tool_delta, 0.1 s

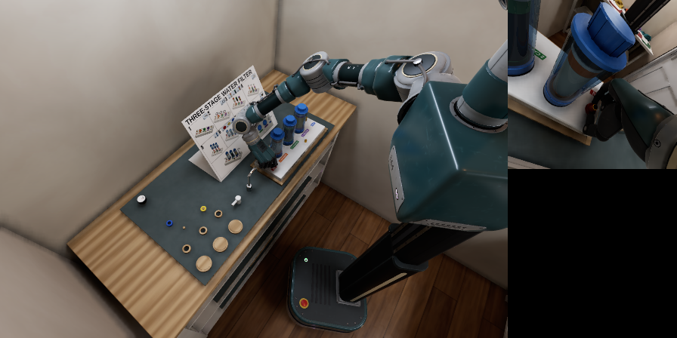R 48 912 649, -1 100 -1, 79 0 -61, 12, tips 17 27 107, 18 62 109, 6 45 63, -10 43 56, -22 41 51. Base. Camera 954, 0 82 57, 100 0 0

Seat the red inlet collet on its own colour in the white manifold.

R500500500500500500503t499498500i499501500m500500500r500499500l500500500 B500500500
